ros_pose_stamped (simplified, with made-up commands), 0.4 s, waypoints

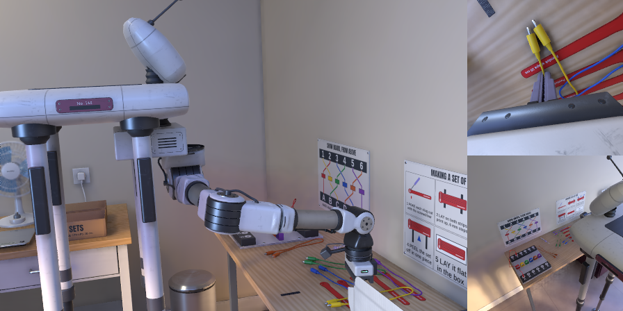R 637 -345 12, 1 0 -100, 24 97 0, 2. Base. Camera 43 -1409 608, 24 96 -16, 97 -25 -5
pose: {position: {x: 0.6371, y: -0.3448, z: 0.0125}, orientation: {x: 0.122, y: 0.993, z: -0.001, w: 0.003}}
gripper: {position: 0.0017}
base: {forward: 0.0000, left: 0.0000, turn_left: 0.000}

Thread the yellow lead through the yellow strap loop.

pose: {position: {x: 0.6339, y: -0.3391, z: 0.0954}, orientation: {x: 0.122, y: 0.992, z: -0.014, w: 0.027}}
gripper: {position: 0.0000}
base: {forward: 0.0000, left: -0.0001, turn_left: 0.000}
